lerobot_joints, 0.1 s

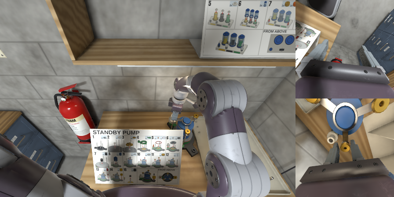R joints -5 22 22 83 0 52 -68, 493 -145 187, 1 1 -100, -96 29 -1, 35. L joints 69 -11 25 134 0 32 -52, 137 387 178, 0 -1 -100, -30 95 -1, 94. Torso joints 768. Base. Camera 24 2 769, 72 1 -69, 1 -100 0
{"right_j1.pos": -5.5, "right_j2.pos": 22.1, "right_j3.pos": 22.2, "right_j4.pos": 83.1, "right_j5.pos": 0.4, "right_j6.pos": 52.0, "right_j7.pos": -68.2, "right_grip.pos": 38, "left_j1.pos": 69.2, "left_j2.pos": -11.3, "left_j3.pos": 25.3, "left_j4.pos": 134.2, "left_j5.pos": 0.2, "left_j6.pos": 32.2, "left_j7.pos": -52.1, "left_grip.pos": 100, "t1.pos": 768.5, "forward.pos": 0.0, "left.pos": 0.0, "turn_left.pos": 0.0}

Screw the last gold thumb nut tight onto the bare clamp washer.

{"right_j1.pos": -5.7, "right_j2.pos": 22.3, "right_j3.pos": 22.1, "right_j4.pos": 82.9, "right_j5.pos": 0.0, "right_j6.pos": 52.3, "right_j7.pos": -95.2, "right_grip.pos": 38, "left_j1.pos": 69.2, "left_j2.pos": -11.3, "left_j3.pos": 25.3, "left_j4.pos": 134.2, "left_j5.pos": 0.2, "left_j6.pos": 32.2, "left_j7.pos": -52.0, "left_grip.pos": 100, "t1.pos": 768.5, "forward.pos": -0.1, "left.pos": 0.1, "turn_left.pos": 0.0}
